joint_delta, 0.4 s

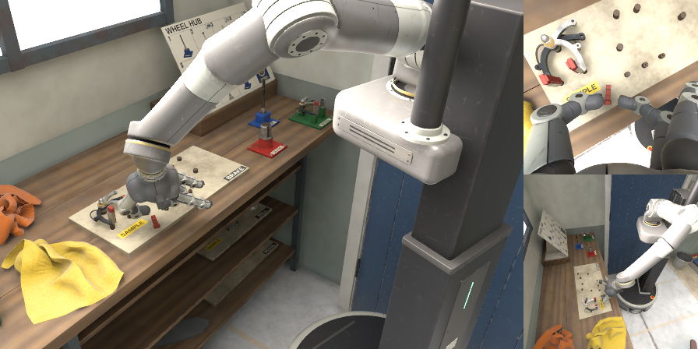R joints -96 70 -41 95 18 32 148, 409 466 56, 41 -16 -90, -23 -97 6, 21, tips 0 -23 158, 30 122 160, 0 21 160, -30 122 160. Torso joints 912. Base. Camera -490 849 768, 66 -52 -54, -61 -79 2

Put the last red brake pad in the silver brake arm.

R418573448488494504576501t500500500i500503497m500500500r500504496 B500500500
